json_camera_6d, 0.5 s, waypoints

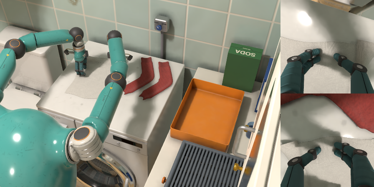R -116 -111 1923, 4 68 73, -18 73 -66, 33, tips 0 -25 145, 12 25 146, -12 25 146. L -305 -127 1945, 3 69 72, 19 -71 67, 34, tips 0 25 145, 12 -26 146, -12 -25 146. Base. Camera 2181, -3 -69 -72
{"right": {"position": [-0.116, -0.111, 1.923], "rotation": [0.984, 0.106, -0.145, -0.177, 0.728, -0.663], "gripper": 0.033, "thumb": [0.000, -0.025, 0.145], "index": [0.012, 0.025, 0.146], "middle": [-0.012, 0.025, 0.146]}, "left": {"position": [-0.305, -0.127, 1.945], "rotation": [-0.980, -0.119, 0.157, 0.194, -0.713, 0.673], "gripper": 0.034, "thumb": [0.000, 0.025, 0.145], "index": [0.012, -0.026, 0.146], "middle": [-0.012, -0.025, 0.146]}, "base": [0.000, 0.000, 0.000]}

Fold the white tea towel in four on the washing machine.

{"right": {"position": [-0.115, -0.110, 1.927], "rotation": [0.983, 0.107, -0.146, -0.178, 0.731, -0.659], "gripper": 0.017, "thumb": [0.000, -0.015, 0.145], "index": [0.012, 0.018, 0.146], "middle": [-0.012, 0.018, 0.146]}, "left": {"position": [-0.305, -0.126, 1.949], "rotation": [-0.981, -0.119, 0.155, 0.193, -0.716, 0.671], "gripper": 0.018, "thumb": [0.000, 0.016, 0.145], "index": [0.012, -0.021, 0.146], "middle": [-0.012, -0.017, 0.146]}, "base": [0.000, 0.000, 0.000]}
